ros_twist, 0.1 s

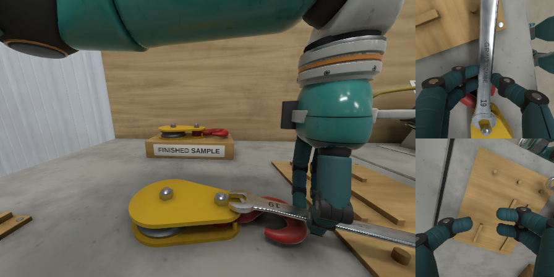R 400 -360 159, -1 0 -100, -41 91 0, 29, tips 0 -24 129, 12 22 130, -12 22 130. L 351 -112 47, -3 -4 -100, -93 36 1, 14, tips 0 16 145, 12 -15 146, -12 -15 146. Base. Head 4 14. Camera 201 6 174, 97 7 -24, 7 -100 0

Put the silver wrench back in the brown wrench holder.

right_twist: {linear: {x: 0.000, y: 0.000, z: 0.000}, angular: {x: 0.00, y: 0.00, z: 0.00}}
right_gripper: {position: 0.029}
right_thumb: {thumb_x: 0.000, thumb_y: 0.000, thumb_z: 0.000}
right_index: {index_x: 0.000, index_y: 0.000, index_z: 0.000}
right_middle: {middle_x: 0.000, middle_y: 0.000, middle_z: 0.000}
left_twist: {linear: {x: 0.048, y: -0.014, z: -0.002}, angular: {x: 0.01, y: 0.00, z: 0.45}}
left_gripper: {position: 0.000}
left_thumb: {thumb_x: 0.000, thumb_y: 0.000, thumb_z: 0.000}
left_index: {index_x: 0.000, index_y: 0.000, index_z: 0.000}
left_middle: {middle_x: 0.000, middle_y: 0.000, middle_z: 0.000}
cmd_vel: {linear: {x: 0.000, y: 0.000}, angular: {z: 0.00}}
head: {pan: 0.00, tilt: 0.00}
